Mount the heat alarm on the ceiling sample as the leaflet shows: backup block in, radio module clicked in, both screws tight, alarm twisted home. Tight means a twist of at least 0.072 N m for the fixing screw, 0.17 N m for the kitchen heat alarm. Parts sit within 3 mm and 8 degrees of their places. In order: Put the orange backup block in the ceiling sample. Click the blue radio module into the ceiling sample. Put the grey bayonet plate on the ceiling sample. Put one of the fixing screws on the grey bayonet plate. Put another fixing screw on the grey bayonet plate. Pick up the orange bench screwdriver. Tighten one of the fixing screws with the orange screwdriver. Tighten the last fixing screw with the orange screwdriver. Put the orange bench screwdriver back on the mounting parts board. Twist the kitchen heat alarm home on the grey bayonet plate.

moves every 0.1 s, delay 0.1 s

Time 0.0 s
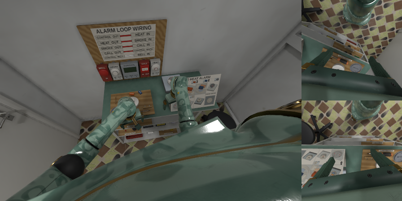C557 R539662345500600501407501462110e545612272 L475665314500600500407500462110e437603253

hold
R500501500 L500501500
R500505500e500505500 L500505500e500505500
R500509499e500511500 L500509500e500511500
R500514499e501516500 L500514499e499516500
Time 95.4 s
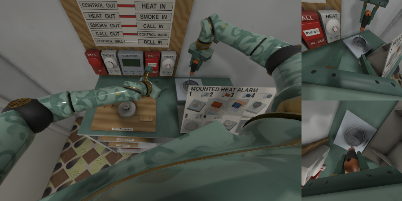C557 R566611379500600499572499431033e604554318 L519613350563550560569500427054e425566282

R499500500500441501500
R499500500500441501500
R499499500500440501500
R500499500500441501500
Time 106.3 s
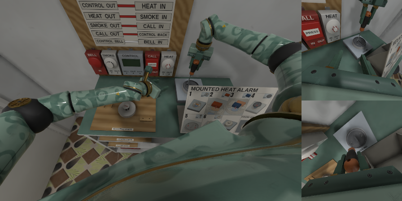C557 R566612380500600499598500479033e604552319 L519613350563550560569500427054e425566282

R500499499500440501500
R499500500500441501500
R499500500500441501500
R500499500500441501500
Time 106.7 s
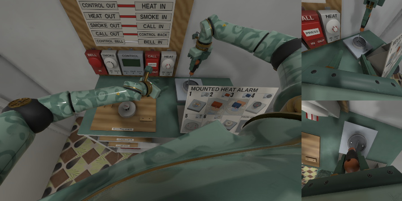C557 R566612380500600500577500563033e604549319 L519613350563550560569500427054e425566282

R500499499500441501500
R500499499500440501500
R500499499499441501500
R499500499499441501500
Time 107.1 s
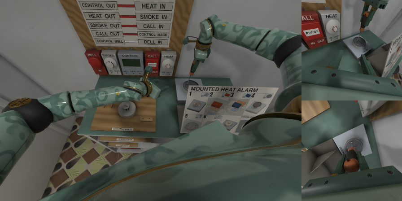C557 R566612379500600499500501600033e604547320 L519613350563550560569500427054e424566282

R499500499500440501500
R500500499500440501500
R501499499500441501500
R500500499500445501500
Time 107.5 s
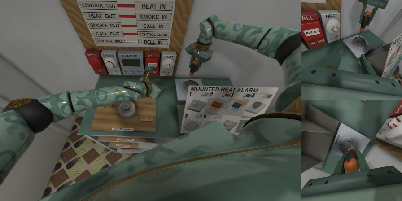C557 R566613379500600499429500570033e605546320 L519613350563550560569500427054e425566282

R500503499500465500500
R500506499
R500505499
hold
